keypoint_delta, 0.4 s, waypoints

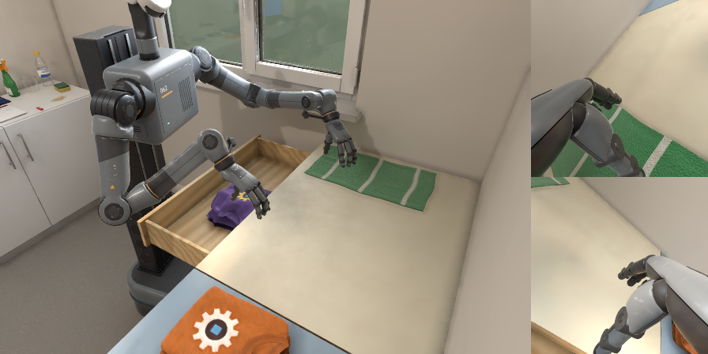R -61 669 826, 3 100 -3, 85 -4 -53, 96, tips 17 -13 122, 29 106 123, 6 107 124, -18 107 121. L 252 685 1111, 2 100 -8, -48 8 87, 96, tips 16 13 122, 29 -103 124, 6 -107 125, -18 -107 121. Base. Camera 911, -1 57 82, 100 2 0

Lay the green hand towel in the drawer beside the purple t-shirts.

R500500500t500500500i500499500m500500501r500500500 L564522454466495489532509543t500500500i501496499m500500500r500500500 B500500500
